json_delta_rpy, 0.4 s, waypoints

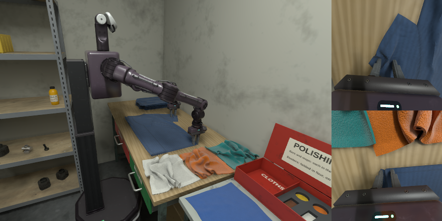R 561 -336 835, 0 0 -100, -100 0 0, 20. L 662 163 834, 1 0 -100, -100 0 -1, 31. Base. Camera -101 -1163 1441, 43 84 -34, 89 -45 3

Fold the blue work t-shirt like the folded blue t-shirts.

{"right": {"position": {"x": -4.2, "y": -0.9, "z": -3.1}, "grip": 0.13}, "left": {"position": {"x": -3.4, "y": 0.0, "z": -3.4}, "grip": 0.19}, "base": {"forward": -0.1, "left": 0.0, "turn_left": 0.0}}
